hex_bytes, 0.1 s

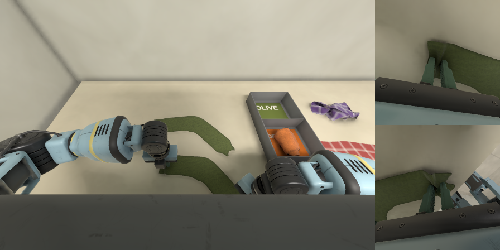R 170 530 50, -29 94 -20, 57 0 -82, 14. L -90 532 198, 0 100 1, 100 0 1, 14. Base. Head 0 54. Camera 1347, 0 81 59, 100 0 0

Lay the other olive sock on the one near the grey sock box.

7FD7E68018047F97FDE848008187F98047F67FFE8A800800800800800
